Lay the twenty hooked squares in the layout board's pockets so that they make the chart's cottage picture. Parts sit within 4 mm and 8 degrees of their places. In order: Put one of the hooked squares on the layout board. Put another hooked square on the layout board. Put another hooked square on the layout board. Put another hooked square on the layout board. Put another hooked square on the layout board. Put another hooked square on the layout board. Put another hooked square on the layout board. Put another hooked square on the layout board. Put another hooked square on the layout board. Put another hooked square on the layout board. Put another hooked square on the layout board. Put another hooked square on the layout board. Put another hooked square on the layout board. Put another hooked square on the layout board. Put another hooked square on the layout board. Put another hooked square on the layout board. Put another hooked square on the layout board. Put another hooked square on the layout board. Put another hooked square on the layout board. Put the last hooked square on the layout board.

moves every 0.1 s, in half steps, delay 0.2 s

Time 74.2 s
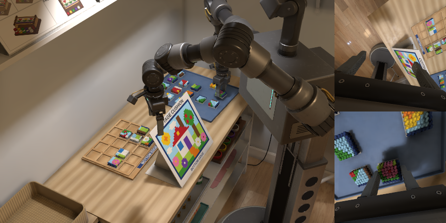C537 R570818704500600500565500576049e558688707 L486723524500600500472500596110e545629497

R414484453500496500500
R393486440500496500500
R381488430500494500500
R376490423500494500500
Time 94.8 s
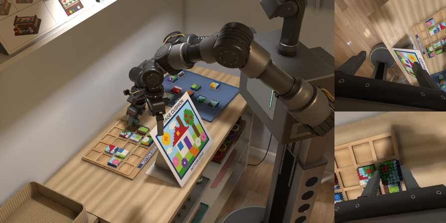C537 R449814641473595515549500587049e508720668 L486723524500600500472500596110e545629497

hold
hold
R500514500
R497528500
R500534500
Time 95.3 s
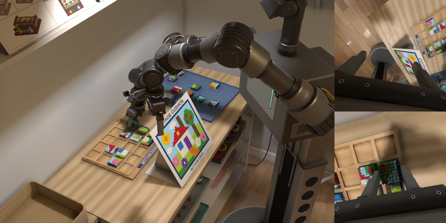C537 R449815640473595515549500587049e507721667 L486723524500600500472500596110e545629497

R498526499
R501518498
R500510500502498501510
R502504501502498501504
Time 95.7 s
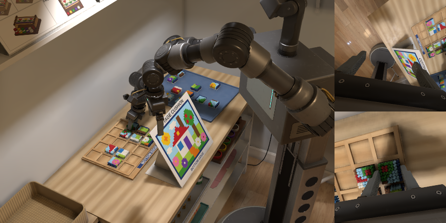C537 R448821640473595515549500587049e507723665 L486723524500600500472500596110e545629497

R502502501500500500500
R500500500
hold
R500492500
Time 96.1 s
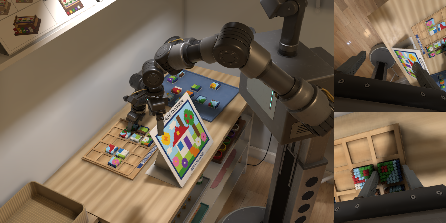C537 R448822640473595515549500587053e507724665 L486723524500600500472500596110e545629497

R500482500
R500466500
R502456501
R507458516
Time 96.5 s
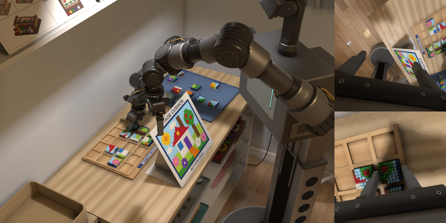C537 R448821640473595515549500587053e507724665 L486723524500600500472500596110e545629497

R514468536498502499512
R523478562498504496500
R530486581498506496500
R540490600497506495500
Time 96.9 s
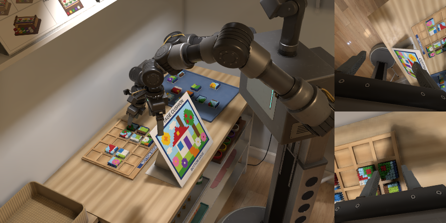C537 R449813643473595515549500587053e509719670 L486723524500600500472500596110e545629497

R544492614495506496500
R547494620495506496500
R547496620497506495500
R546498619497508495500
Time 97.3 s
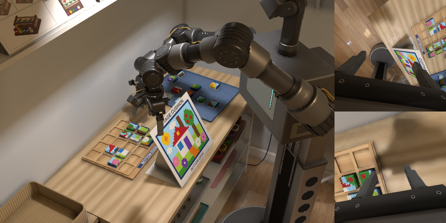C537 R456811661476596514552500585065e518715682 L486723524500600500472500596110e545629497

R545500620497508495500
R546504621497508495500
R546506621497508495500
R544510614497506495500
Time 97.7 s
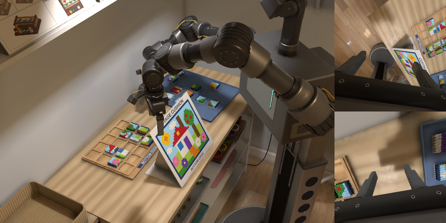C537 R465811684480597513556501583065e528710691 L486723524500600500472500596110e545629497

R541510609498506496500
R535514591498506496500
R528516574
R521520552498502499500
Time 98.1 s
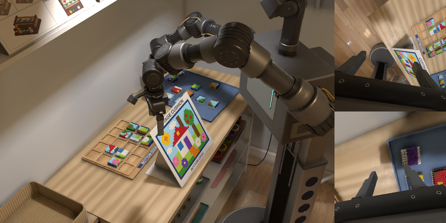C537 R473812707484598511560500580065e534708696 L486723524500600500472500596110e545629497

R514520533
R505512515500502500500
hold
R500500500
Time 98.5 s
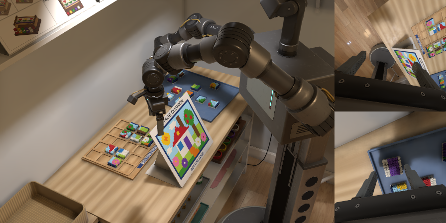C537 R478816719486598510562501579065e535710696 L486723524500600500472500596110e545629497

hold
hold
R502514501
R503526500500502500500
R503532500
